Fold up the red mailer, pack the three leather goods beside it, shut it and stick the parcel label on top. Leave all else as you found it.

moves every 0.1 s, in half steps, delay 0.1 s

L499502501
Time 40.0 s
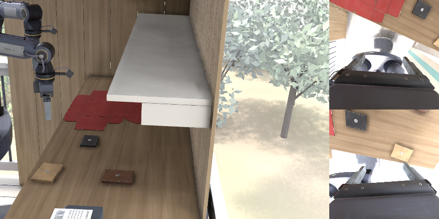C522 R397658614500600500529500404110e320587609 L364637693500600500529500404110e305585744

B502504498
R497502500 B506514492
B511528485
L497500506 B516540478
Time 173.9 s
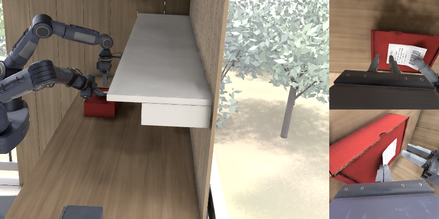C522 R430685744556556561502426567000e388626636 L431685769500600500497500400028e360604744

R499502499500500500515 L500534494e511510488
L499520499
R499502499
L497514500
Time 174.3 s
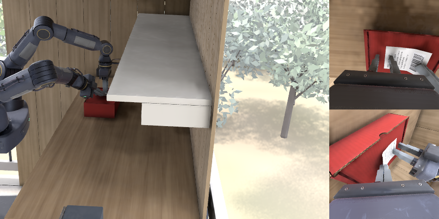C522 R430685744556556561502426567014e389626636 L431690768500600500497500400028e362605743

R500500500
hold
hold
hold
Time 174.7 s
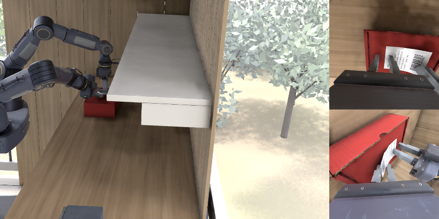C522 R429685744556556561502426567015e389626636 L431690768500600499497499400028e362605743

R500500494
R498492458
R496484421
R491478406
R487474407
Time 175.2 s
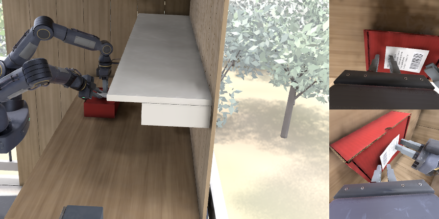C522 R429683733556556561502426567015e379619624 L431690768500600499497499400028e362605743

R485472406
R486472409 L499512499
R489478428 L498498490
R492486447 L498484482
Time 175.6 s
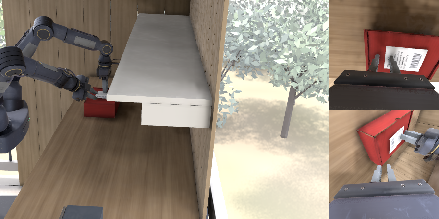C522 R426676713556556561502426567015e357605617 L431690768500600500497500400028e361605742

R492490452e429442533 L498468479
R492488455e432440552 L499464472
R496490475e458464537 L499476448
Re488488513 L498492425
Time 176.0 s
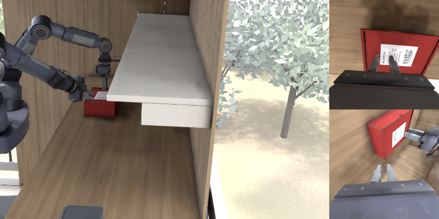C522 R424673703556556561502426567015e344594625 L430684761500600500497500400028e358603739

R500504497500502500500 L497520432
Re501500499 L498540452
R500502500 L499546477
L500536494
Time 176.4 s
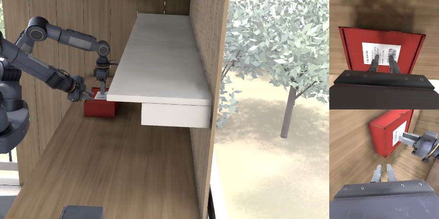C522 R424673702556556561502426567015e344594625 L430688748500600500497500400028e358605733

L499522499
hold
hold
hold
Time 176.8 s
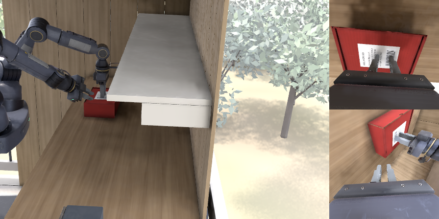C522 R424673702556556561502426567015e344594625 L430690749501600500497500400028e358605734

hold
hold
R500502503
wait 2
R500500497500500500540 L497512500500500503540
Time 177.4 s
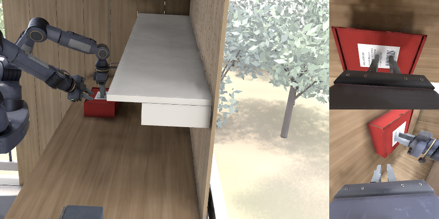C522 R424673703556556561502426567015e344594625 L430690749501600500497500400028e358605733

R495492479500500500540 L496476504500500503540
R487484458500500500540 L492436515500500503540e482480511
R482478449500498500540 L481420542500500500540e471470523
R486480450500500500535 L469430564500500500539e469466534
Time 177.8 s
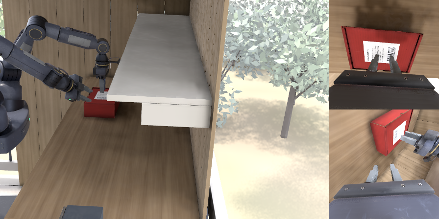C522 R422670695556556561502426567050e335590628 L428679753500600500497500400045e354601736

R491490471 L466438577
L464440578
L464444578
L467446572
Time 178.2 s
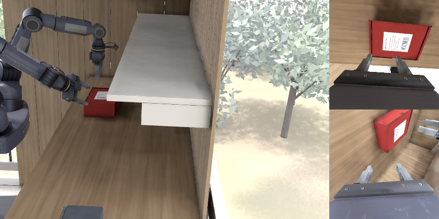C522 R421668691556556561502426567070e331589629 L421665770500600500497500400070e347594746

L481468545
L494492513
hold
R499500499
hold
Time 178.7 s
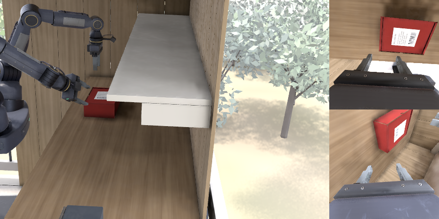C522 R421668692556556561502426567070e331589629 L418661776500600500497500400070e345593749

hold
hold
hold
hold
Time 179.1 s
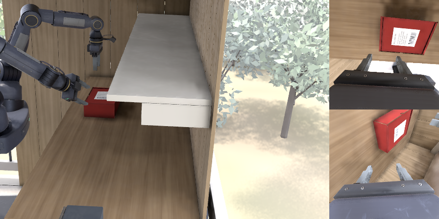C522 R421668691556556561502426567070e331589629 L418661776500600500497500400070e345593749

hold
hold
hold
hold
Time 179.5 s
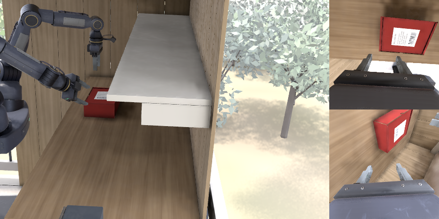C522 R421668691556556561502426567070e331589629 L418661776500600500497500400070e345593749

done
